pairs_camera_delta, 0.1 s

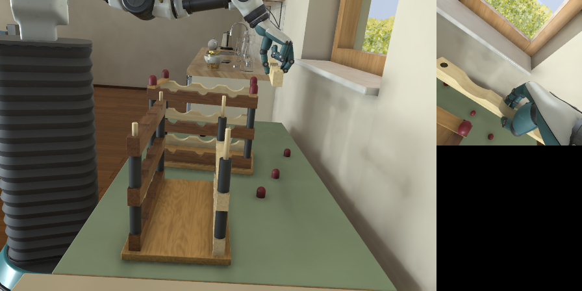R 162 -217 1007, -6 94 33, 99 9 -8, 19, tips 15 28 124, 24 62 125, 6 63 125, -9 38 59, -21 41 53. Base. Camera 455, 7 -95 -32

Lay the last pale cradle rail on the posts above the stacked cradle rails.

position x=+0 y=-1 z=+0 grip=-15 thumb thumb_x=+2 thumb_y=+16 thumb_z=-5 index index_x=-1 index_y=-9 index_z=-3 middle middle_x=+0 middle_y=-8 middle_z=-3 ring ring_x=+0 ring_y=+0 ring_z=+0 little little_x=+0 little_y=+0 little_z=+0 | base forward=-19 left=-30 turn_left=-1.5
